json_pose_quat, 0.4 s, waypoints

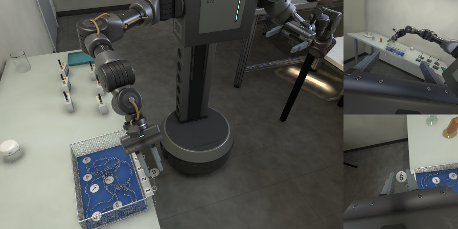R 717 -477 937, 65 17 -74, 15 -98 -9, 29. L 425 104 1106, 26 -96 -7, -96 -27 10, 110. Camera 1110 -549 1534, -69 22 -69, 30 95 0
{"right": {"position": [0.717, -0.477, 0.937], "rotation": [0.068, -0.932, -0.057, -0.352], "gripper": 0.029}, "left": {"position": [0.425, 0.104, 1.106], "rotation": [0.440, 0.602, -0.416, 0.521], "gripper": 0.110}}

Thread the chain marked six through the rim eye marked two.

{"right": {"position": [0.707, -0.466, 1.040], "rotation": [0.040, -0.928, -0.069, -0.365], "gripper": 0.026}}
